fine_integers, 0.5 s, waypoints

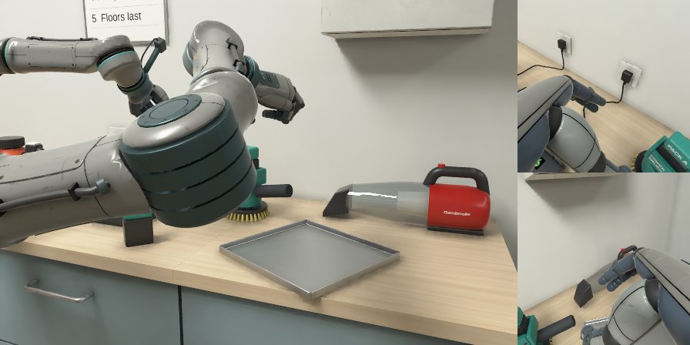R 616 -226 281, 54 48 -69, 75 -64 14, 57, tips 15 11 122, 24 83 123, 6 84 123, -9 31 78, -18 32 70. L 620 53 256, 64 -30 -71, -37 -93 6, 84, tips 15 2 122, 23 -96 121, 6 -97 123, -9 -32 78, -19 -32 70. Camera -62 -728 359, 77 60 -22, 62 -79 0
61588,-22586,28096,-24315,-12061,-11169,5741,1510,1138,12212,2359,8349,12311,603,8408,12289,-869,3133,7828,-1805,3213,7004,62032,5302,25603,26852,-4800,10938,8355,1509,187,12205,2331,-9621,12136,601,-9715,12288,-860,-3182,7807,-1855,-3234,7038

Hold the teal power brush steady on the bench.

71611,-19339,16180,-20549,-19624,-11765,5811,1458,1114,12226,2358,8371,12310,602,8432,12291,-876,3128,7810,-1743,3237,7035,73016,-1613,22138,27061,-3858,12532,8337,1504,172,12206,2334,-9627,12182,583,-9693,12289,-863,-3175,7772,-1810,-3250,7046
